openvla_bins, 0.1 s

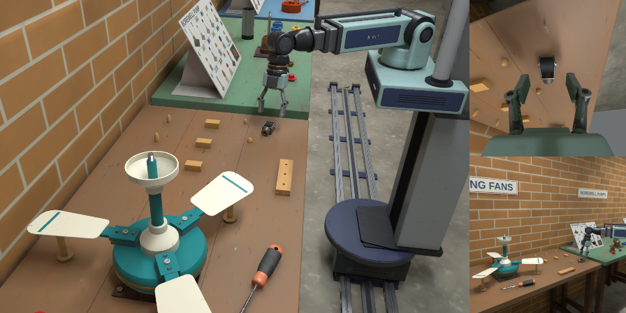R 125 -154 1460, -9 92 38, 92 23 -32, 63. Base. Camera 1601, 2 -84 -54

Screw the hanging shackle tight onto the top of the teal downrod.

127 133 131 128 127 128 166 128 128 128
